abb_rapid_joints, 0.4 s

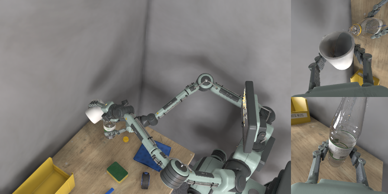R joints 103 -2 -119 74 23 -32 -77, 746 229 68, 78 53 -34, 56 -83 0, 60. L joints -43 139 46 80 106 -42 126, 772 276 238, 75 -11 -66, -67 -8 -74, 77. Torso joints 248. Camera 139 961 1402, 32 -58 -75, -84 -55 7
T_ROB_R: MoveAbsJ [103.4,-1.9,-118.8,74.3,22.8,-31.7,-77.4], vmax, fine, tool0;
T_ROB_R: g_MoveTo 60.3;
T_ROB_L: MoveAbsJ [-42.6,139.3,45.6,80.3,105.8,-42.0,125.6], vmax, fine, tool0;
T_ROB_L: g_MoveTo 76.6;
Set_torso [248.4];

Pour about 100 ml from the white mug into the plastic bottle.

T_ROB_R: MoveAbsJ [103.4,-1.9,-118.9,74.3,22.8,-31.7,-77.4], vmax, fine, tool0;
T_ROB_R: g_MoveTo 56.8;
T_ROB_L: MoveAbsJ [-42.0,139.6,45.0,80.8,104.4,-41.6,126.5], vmax, fine, tool0;
T_ROB_L: g_MoveTo 68.0;
